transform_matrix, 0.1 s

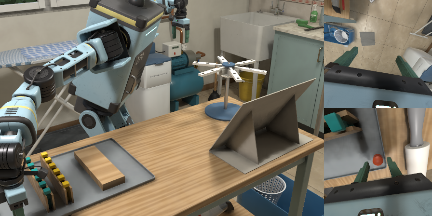R -3 -852 46, 0 -1 -100, 76 -66 1, 51. L 162 539 239, 0 0 -100, -77 64 0, 110. Base. Camera 607 -1527 770, -24 87 -42, 97 26 0
right matrix: 0.656 0.755 0.001 -0.003 0.755 -0.656 -0.007 -0.852 -0.005 0.005 -1.000 0.046; gripper: 0.051
left matrix: -0.643 -0.766 0.001 0.162 -0.766 0.643 0.001 0.539 -0.001 0.000 -1.000 0.239; gripper: 0.110
base: 0.000 0.000 0.000

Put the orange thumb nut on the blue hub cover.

right matrix: 0.655 0.755 0.000 -0.004 0.755 -0.655 -0.009 -0.851 -0.007 0.006 -1.000 0.030
left matrix: -0.642 -0.766 0.001 0.162 -0.766 0.642 0.001 0.539 -0.001 0.000 -1.000 0.238
